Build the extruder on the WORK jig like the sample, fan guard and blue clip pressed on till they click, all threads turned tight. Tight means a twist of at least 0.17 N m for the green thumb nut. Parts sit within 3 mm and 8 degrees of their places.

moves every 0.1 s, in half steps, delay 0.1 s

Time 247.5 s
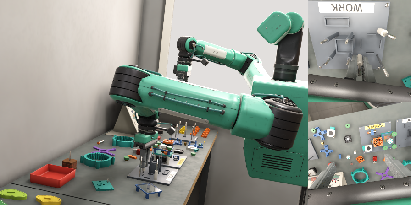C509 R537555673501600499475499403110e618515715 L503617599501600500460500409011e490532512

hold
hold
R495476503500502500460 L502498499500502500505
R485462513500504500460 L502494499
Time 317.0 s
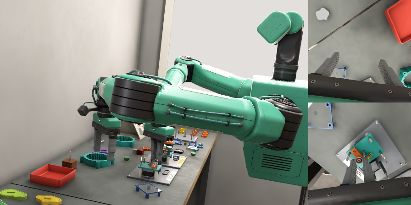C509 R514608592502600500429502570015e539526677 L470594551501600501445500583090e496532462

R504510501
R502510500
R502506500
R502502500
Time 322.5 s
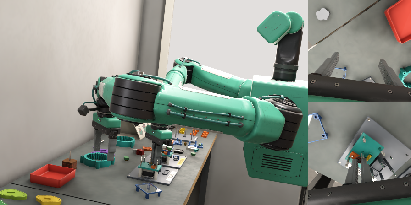C509 R514610591500600500450500586007e538527676 L470594551500600501445500583090e496531462

R502494500
R502472500e504480499
R503448505
R512434529500504500497
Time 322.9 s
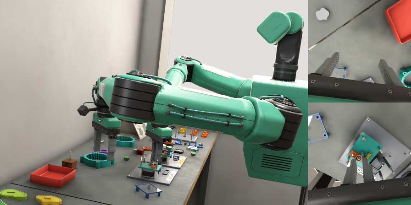C509 R514606592500600500450501586013e539525676 L470594551501600501445500583090e496532462

R521436560500506500513
R528458591500510500500
R534480611500514500500
R535494621500514500500e602508591
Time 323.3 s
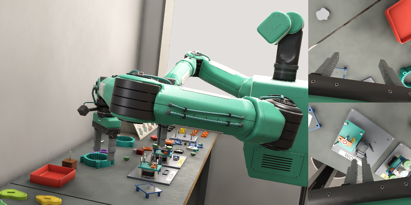C509 R518595606500600499455501589010e550519687 L470594551501600501445500583090e496532462

R537498624500514500500e610514585
R537500624502514500500e615520578
R537500624502514499500e618528568
R537500624500514498500e624530560
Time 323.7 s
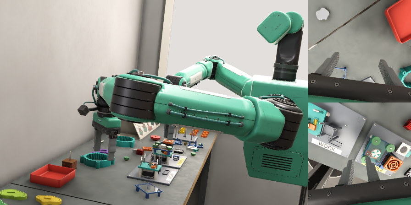C509 R526595632500600499464500593026e574522706 L470594551500600501445500583090e496531462

R535500623500514500500e624532547
R535500623502514500500e621534536
R535500623502514500500
R533498623502516500500
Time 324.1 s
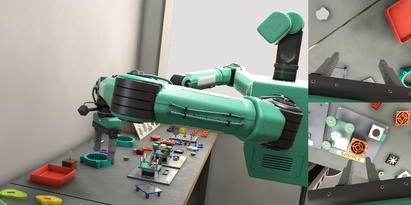C509 R534596659500600499474501597026e602529717 L470594551500600501445500583090e496532462

R535498621500516498500
R535498623500514498500
R535500623502514500500
R534500621502514500500
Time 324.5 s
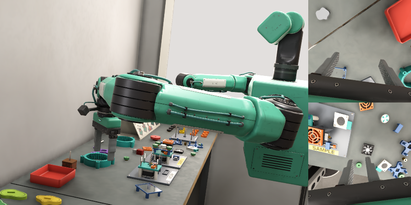C509 R542596685500600498485502599026e626539719 L470594551500600501445500583090e496532462

R534502619502514499500
R531512612502514499500
R529522603502512500500
R524536590502510500500
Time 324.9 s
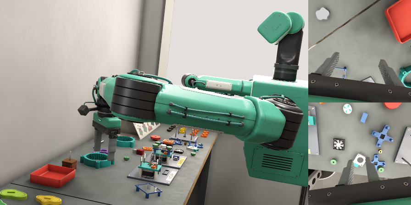C509 R550598710501600499496501600026e640545717 L470594551500600501445500583090e496532462

R520550574502508500500
R512560546502506500500
R507562524
R502548509
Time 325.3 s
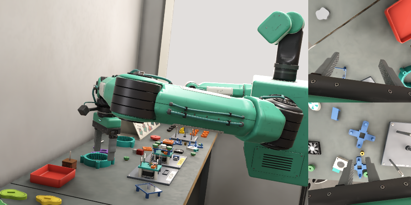C509 R554610724500600499501501600026e645547716 L470594551500600501445500583090e496532462

R502530500
R500512498
hold
hold
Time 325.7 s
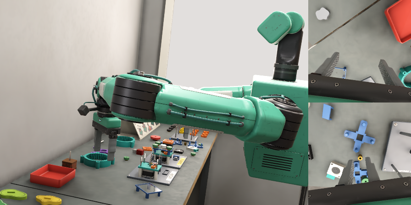C509 R554616725500600500501500600026e645547716 L470594551500600501445500583090e496532462

hold
hold
hold
R499498496
R499498494
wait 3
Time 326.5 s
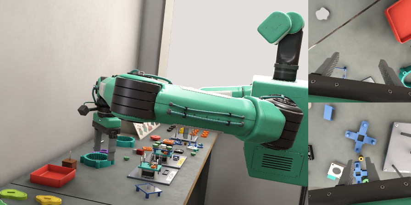C509 R553616724500600500501500600026e644547716 L470594551500600501445500583090e496532462

R504512501
R505528503
R503534503
R502530500
